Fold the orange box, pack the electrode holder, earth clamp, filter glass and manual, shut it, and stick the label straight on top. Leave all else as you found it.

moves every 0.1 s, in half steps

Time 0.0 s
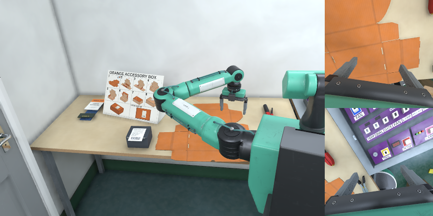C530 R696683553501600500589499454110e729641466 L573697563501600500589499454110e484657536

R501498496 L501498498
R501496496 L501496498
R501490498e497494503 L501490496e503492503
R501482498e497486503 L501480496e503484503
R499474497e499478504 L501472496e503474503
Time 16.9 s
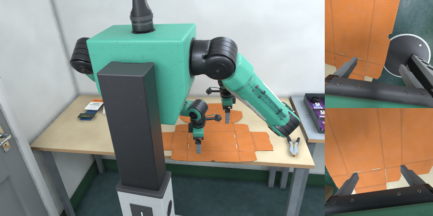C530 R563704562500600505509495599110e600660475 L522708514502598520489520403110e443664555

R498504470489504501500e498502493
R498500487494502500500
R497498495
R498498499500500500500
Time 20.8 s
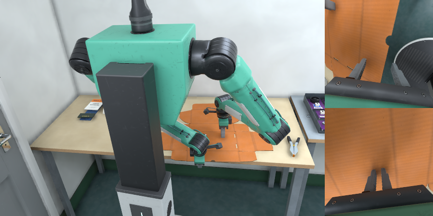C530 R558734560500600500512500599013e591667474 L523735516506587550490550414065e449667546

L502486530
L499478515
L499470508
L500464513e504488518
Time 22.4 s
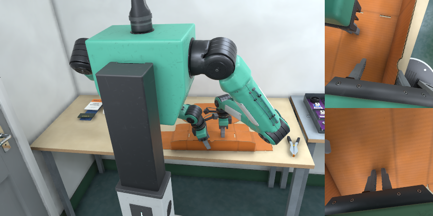C530 R558734561500600501512499599013e591667474 L538726537537592512494515401066e432660564

L539504505472510478500
L531500502477508480500
L519500500487506487500
hold
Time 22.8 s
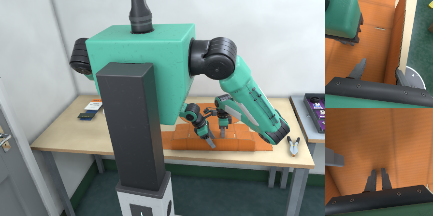C530 R558734561500600501512499599013e591667474 L544727537549587495489501401066e429659565

L501500503498500499500
L501500503
hold
L501500498500500500460
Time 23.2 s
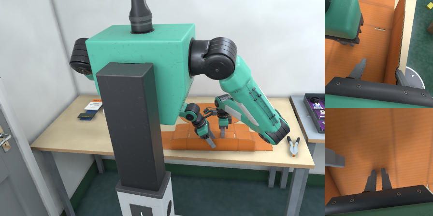C530 R558734561500600501512499599013e591667474 L545727537550587495489500401066e429659565

L498500487500500500460e504500499
L497500472500500500460
L498500470500498500460
R498524493 L497500472500498500475
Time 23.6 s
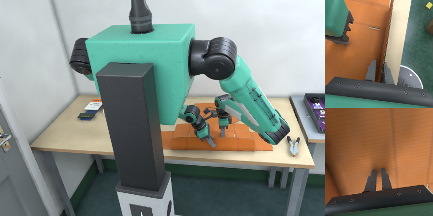C530 R558734561500600501512499599013e591667474 L544727531550587494488500401006e430660564

L500498487
R498520493
R498502493 L500498494
R499476491
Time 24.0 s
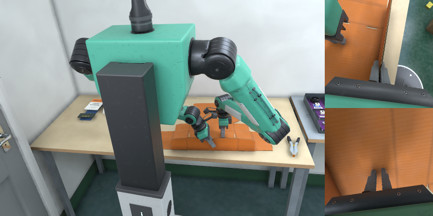C530 R558734561500600500512500599014e591667474 L544727530550587495488501401003e430661563

R512446477
R528424461
R543426443
R552434435
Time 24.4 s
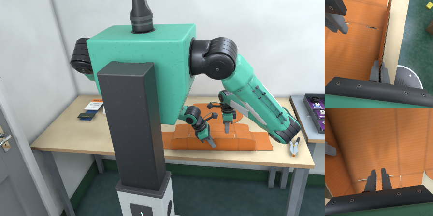C530 R564721553500600501512499599014e599661467 L544727530550587495489501401003e430661563

R557440431
R555444430
R550452422e548436428
R544464414
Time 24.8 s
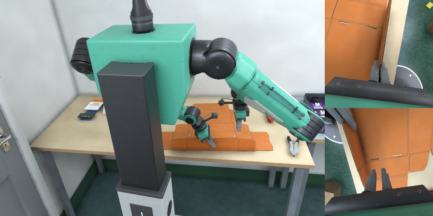C530 R574711540500600501512499599014e611648452 L544727530550587495489501401003e430661563

R535480404
R526496403
R516528423
R504556451 L498500499
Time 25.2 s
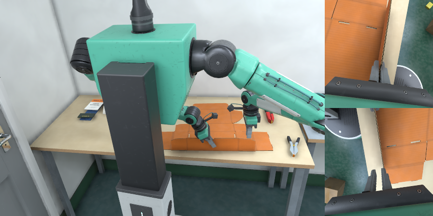C530 R582710519500600501512499599014e618632437 L544727530550587495489501401003e430661563

R497562478
R496550501
R514526520 L498500499
R531508534
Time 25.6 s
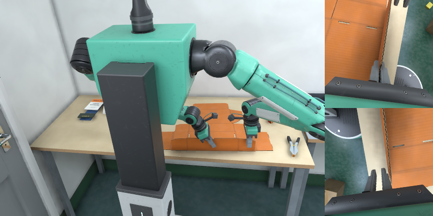C530 R583720519500600500512500599014e616636436 L544727530550587495489501401003e430661563

R527498545
R507498553
R481498555e476550540
R464498555e470556545
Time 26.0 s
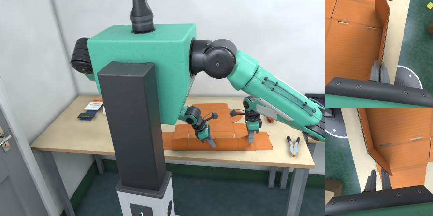C530 R585721529500600500512500599013e614643443 L544727530550587495490501401003e430661562

R450498559
R443498561
R436498552
R435498535
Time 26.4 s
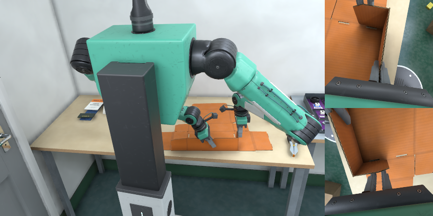C530 R574720541500600500512500599014e606654454 L544727530550587495490501401003e429662562

R440500503
R446500478
R460498463
R472498463
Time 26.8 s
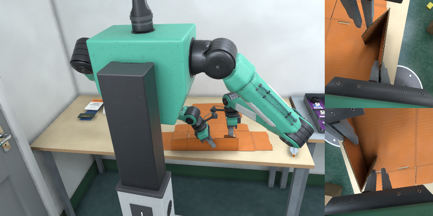C530 R564720539500600500512500599013e603657455 L544727530550587495489501401003e430662562

R484498473
R491500484
R494500492
hold
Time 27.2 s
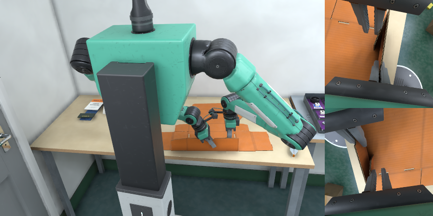C530 R561721535500600501512499599013e603657452 L544727530550587495489501401003e430662562

hold
hold
R497494522
R498490550
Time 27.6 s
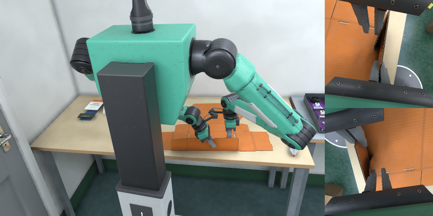C530 R561721535500600500512500599013e603657453 L544727530550587495489501401003e430662563

R499486578e477526566
R506484593499500502500e478522577
R534480587502500513500e496504560 L496496499499500497500
R562480572504500527500 L496492499497500495500
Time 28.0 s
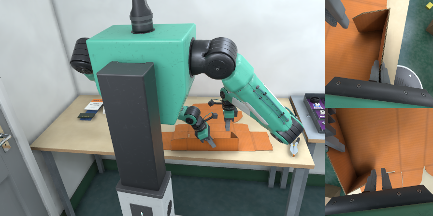C530 R564717554496600500512500599014e600661467 L544727530550587495489501401003e429662563

R582482551506500534500 L497486497497500490500
R589482543507500536500 L497482497498500487500
R591486544505500535500 L492482497497500484500
R588490547505500535500 L492482499497500484500
